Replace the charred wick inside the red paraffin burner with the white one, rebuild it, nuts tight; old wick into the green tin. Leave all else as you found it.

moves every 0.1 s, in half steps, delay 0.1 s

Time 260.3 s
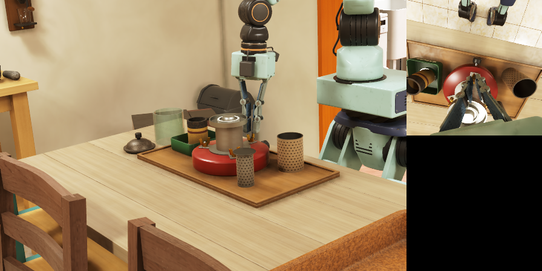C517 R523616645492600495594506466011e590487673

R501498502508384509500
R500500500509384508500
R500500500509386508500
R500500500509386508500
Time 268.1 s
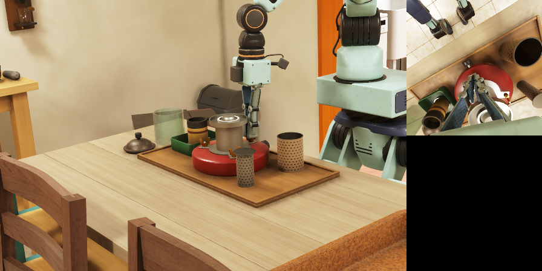C517 R522619645494600497540500408008e592493663

hold
R500498500
R500488500498500501500e511498501
R503476503e524496500
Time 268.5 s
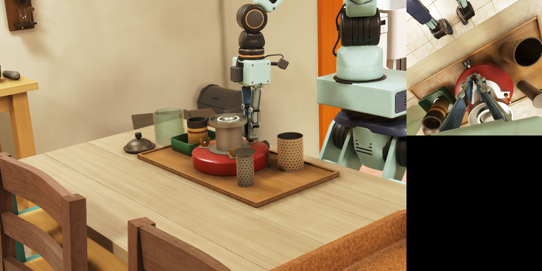C517 R522619645494600497540499408011e592493663

R509466508498500501500e534492505
R513458510500494500500e534486515
R510448505503464500500e523478533
R503440497505428503540
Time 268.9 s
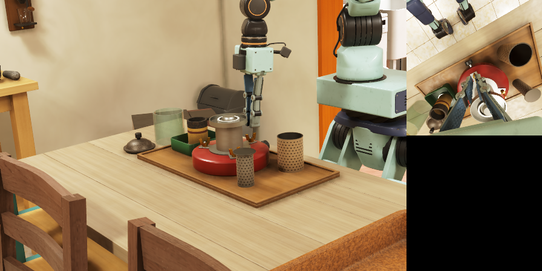C517 R525610646493600496545499411011e599491664

R498434488505406503540
R496428477507394502540
R493436461508392503540
R490450445507392502540
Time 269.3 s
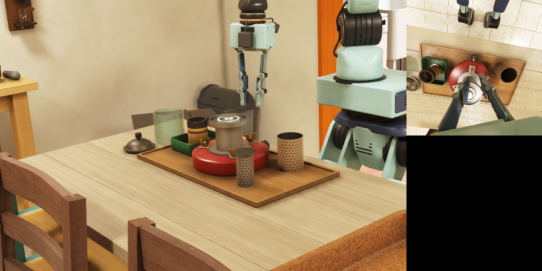C517 R524596643494600496593504462035e599485676

R490470433507390502528
R487490427506390500500
R488506424504390502500
R488518424503390500500
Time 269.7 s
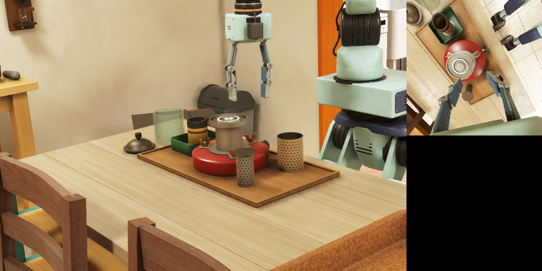C517 R521590628496600498590504543070e595487673

R489528428503390500500
R488536431501392502500
R488540431501390502500
R488540434500392500500e461540460
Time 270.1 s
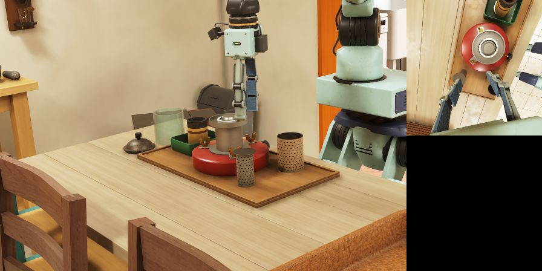C517 R518597612498600499529502596070e586494664

R489544438500394500500
R491544447500402500500
R494536463500424500500
R496526477499448498500
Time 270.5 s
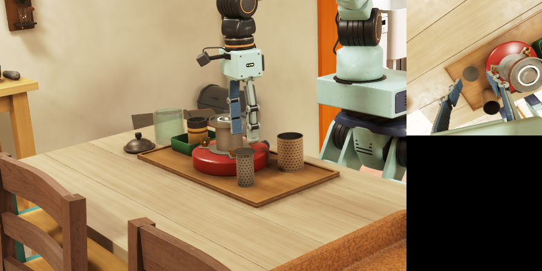C517 R516606600500600500455500589070e577503656

R498514488497474500500
R500504497498492501500
hold
R500500500
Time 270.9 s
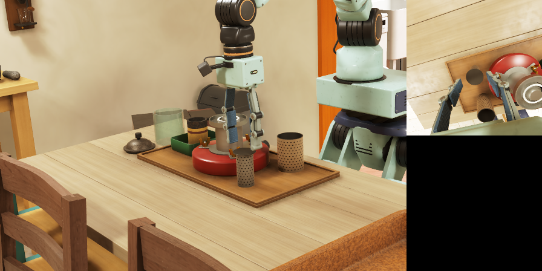C517 R515609597500600500440501580070e574505654

hold
hold
hold
R498500501
hold
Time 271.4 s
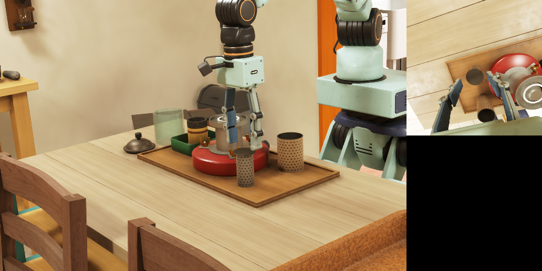C517 R515609598500600499440501580070e574505654

hold
hold
R500514500
R498526501
R498532501
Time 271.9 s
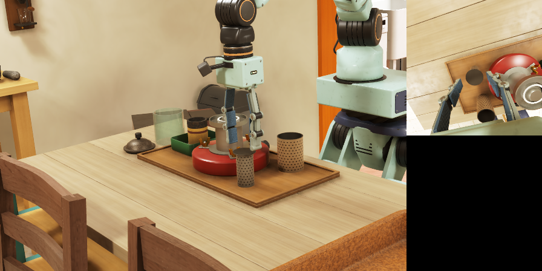C517 R515610598500600499440501580070e574506654

R500528500
R500520500
R500510500
hold
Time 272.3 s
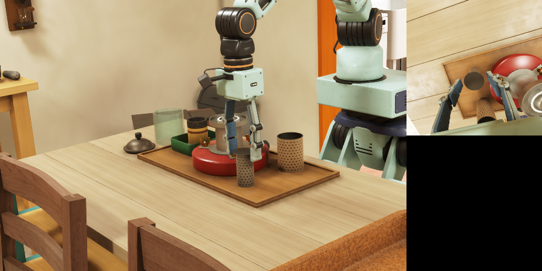C517 R515616598500600499440501580070e572508653

R500500500
R500500500500500500476
hold
hold
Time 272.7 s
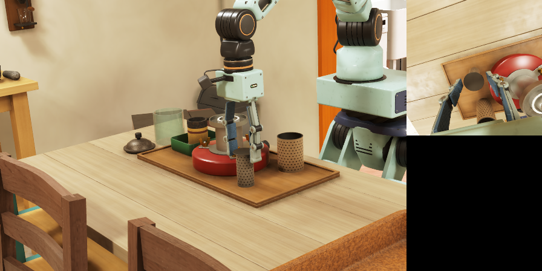C517 R515616598500600499440501580064e572508653

hold
hold
hold
R500500500500500500494
hold
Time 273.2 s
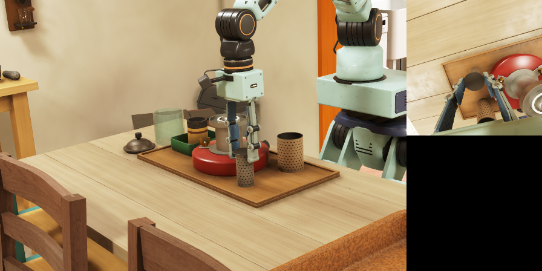C517 R515616598500600499440501580050e572508653

hold
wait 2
R500490500
R500478500
R498450504
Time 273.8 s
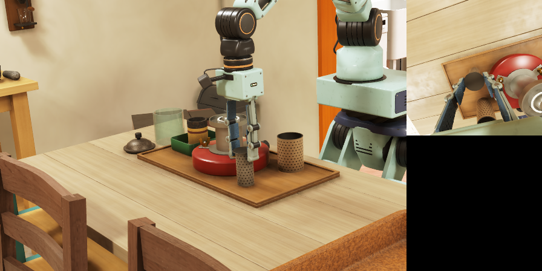C517 R515615598500600499440501580050e572508653

R498426510
R495410522
R493408538
R489414554
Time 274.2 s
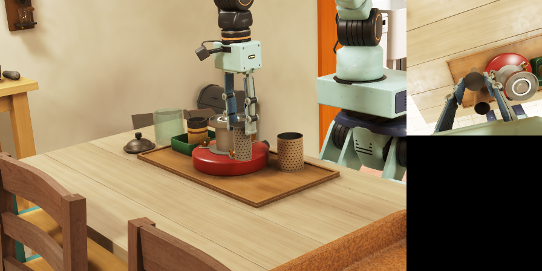C517 R514599601500600499440501580050e575502658

R486422570
R484436580
R482448587
R481468592
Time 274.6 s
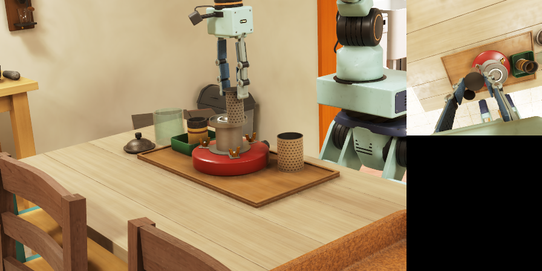C517 R511583617500600499440501580050e578493669

R482488587
R487508561
R493518535
R497516515
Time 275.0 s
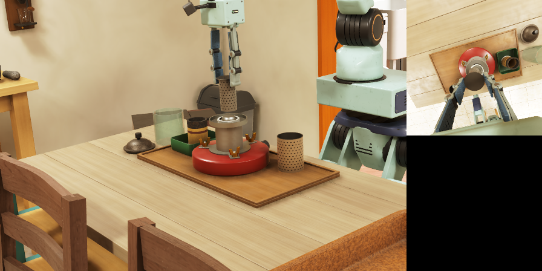C517 R509581633501600499440501580050e580488679

R498506504501500502500
hold
hold
hold
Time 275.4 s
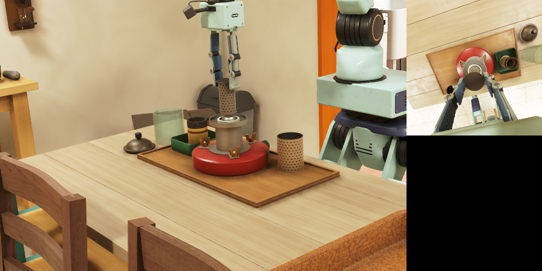C517 R508583634500600500440500580050e580488679

hold
R500500500
R500506500
R500510500
R500512500
R500510500
